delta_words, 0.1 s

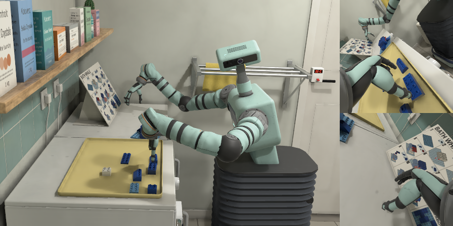R -183 600 2106, 1 100 0, -85 1 -53, 64, tips 13 1 104, 18 78 105, 3 78 105. L -46 607 1393, -1 100 1, 5 1 -100, 48, tips 13 2 105, 13 -80 105, 5 -37 62. Base. Camera 1527, 1 30 95, 100 -4 0

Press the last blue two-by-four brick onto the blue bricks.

R right 0 open 1t499500500i500500500m500500500 L right 1 down 19 near 15 cw 4 close 1t500499500i500500500m500500500 B500500500
